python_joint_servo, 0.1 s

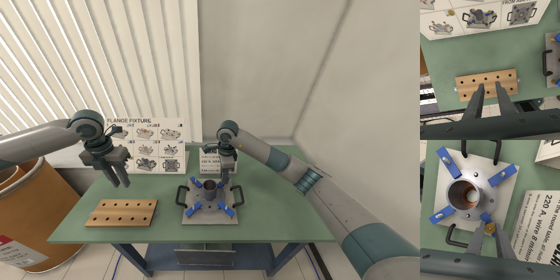R joints 63 19 -60 103 -112 114 158, 572 -62 217, 0 0 -100, 100 9 0, 25. L joints 83 64 -75 124 92 -99 60, 485 342 296, 0 0 -100, 0 -100 0, 29. Torso joints 707. Base. Head 0 35. Camera 143 2 748, 81 0 -58, 0 -100 0
right.servo_j([1.102, 0.333, -1.041, 1.805, -1.953, 1.993, 2.753])
right.gripper.move(0.025)
left.servo_j([1.454, 1.119, -1.317, 2.166, 1.607, -1.723, 1.042])
left.gripper.move(0.029)
torso.move(0.707)
base.move(0.000, 0.000, 0.000)
head.move(0.000, 0.619)

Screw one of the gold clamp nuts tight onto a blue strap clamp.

right.servo_j([1.227, 0.388, -1.227, 1.798, -1.841, 1.835, 2.313])
right.gripper.move(0.040)
left.servo_j([1.453, 1.120, -1.318, 2.166, 1.606, -1.722, 1.042])
